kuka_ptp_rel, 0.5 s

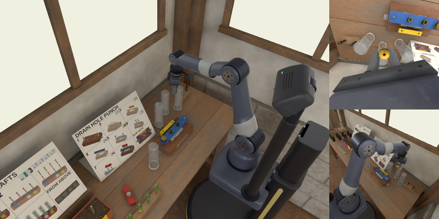R joints 6 32 69 0 78 -32, 551 -52 237, 1 0 -100, -43 90 0, 29. Torso joints 475. Base. Camera -73 888 1267, 41 -55 -73, -79 -61 2

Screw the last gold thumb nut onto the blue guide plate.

PTP_REL {A1 -2.41, A2 -6.89, A3 23.30, A4 0.06, A5 -16.21, A6 -45.41}
GRIP(0.0)
